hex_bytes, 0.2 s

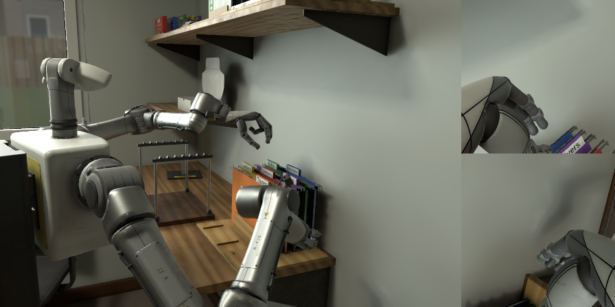R 205 406 1002, 31 17 94, 61 71 -33, 104, tips 9 -10 133, 25 112 135, 7 113 135, -11 113 131. L 109 240 1263, 51 85 -16, -86 51 -5, 21, tips 15 -32 134, 25 -69 135, 7 -70 135, -11 -44 71. Base. Camera 619, 0 22 98, 100 -2 0

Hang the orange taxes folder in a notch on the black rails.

8008008008008008000008008008008008008008008008008008008008458D194C5E18D8584CBC800800800800800800800800800800800800800800800
